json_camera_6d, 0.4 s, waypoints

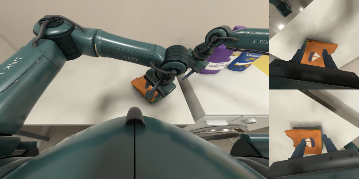R 252 -88 498, -22 49 84, 64 73 -26, 55. L 81 9 423, -10 39 91, -64 -73 24, 55. Base. Head 0 52. Camera 1305, 0 -62 -79
{"right": {"position": [0.252, -0.088, 0.498], "rotation": [0.739, -0.479, 0.475, 0.636, 0.728, -0.255], "gripper": 0.055}, "left": {"position": [0.081, 0.009, 0.423], "rotation": [-0.761, 0.560, -0.328, -0.641, -0.728, 0.242], "gripper": 0.055}, "base": [0.000, 0.000, 0.000], "head": [0.001, 0.907]}

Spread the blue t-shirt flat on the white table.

{"right": {"position": [0.253, -0.098, 0.471], "rotation": [0.557, -0.656, 0.509, 0.813, 0.554, -0.177], "gripper": 0.058}, "left": {"position": [0.024, -0.017, 0.410], "rotation": [-0.565, 0.716, -0.410, -0.818, -0.550, 0.166], "gripper": 0.058}, "base": [0.000, 0.000, 0.000], "head": [0.000, 0.906]}
